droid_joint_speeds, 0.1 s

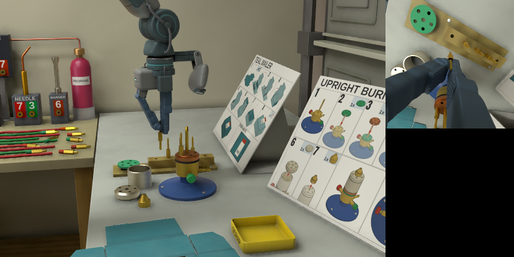R joints 2 47 92 0 41 100, 635 -20 120, 0 0 -100, 98 -21 0, 3. Torso joints 229. Base. Camera 97 -1012 427, 52 82 -26, 84 -54 -1

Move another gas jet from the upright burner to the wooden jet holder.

[-0.15, 0.04, 0.01, 0.00, -0.05, 0.59, 1.00, 0.000, 0.000, 0.000, 0.00]
